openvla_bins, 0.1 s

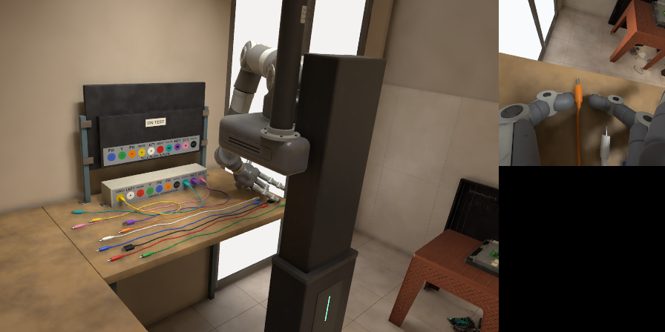R 45 109 1711, 49 55 68, 75 13 -65, 21, tips 0 -24 158, 30 125 157, 0 21 160, -30 124 157. Base. Camera 675, 8 -94 -33

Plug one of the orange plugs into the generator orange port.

127 130 129 128 127 128 23 128 129 128 128 128 128 128 126 128 128 128 128 128 128 128
